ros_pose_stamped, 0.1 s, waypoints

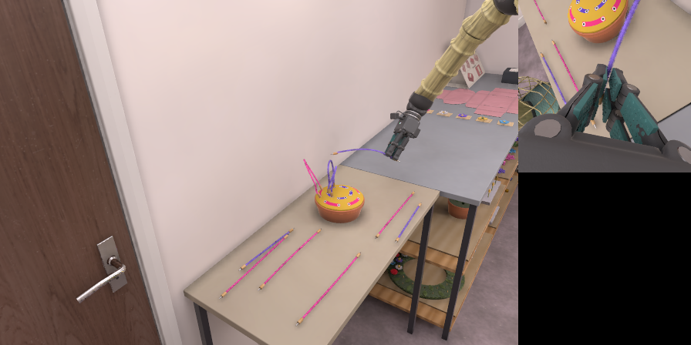R 747 -492 154, 16 67 -73, 61 -65 -46, 7. Base. Camera 282 864 847, 56 -68 -48, -79 -61 -8
pose: {position: {x: 0.7468, y: -0.4916, z: 0.1539}, orientation: {x: -0.888, y: -0.274, z: -0.191, w: 0.317}}
gripper: {position: 0.0068}
base: {forward: 0.0000, left: 0.0000, turn_left: 0.000}

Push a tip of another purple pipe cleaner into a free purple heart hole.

pose: {position: {x: 0.7585, y: -0.4575, z: 0.1639}, orientation: {x: -0.793, y: -0.332, z: -0.347, w: 0.375}}
gripper: {position: 0.0000}
base: {forward: 0.0001, left: 0.0000, turn_left: 0.000}
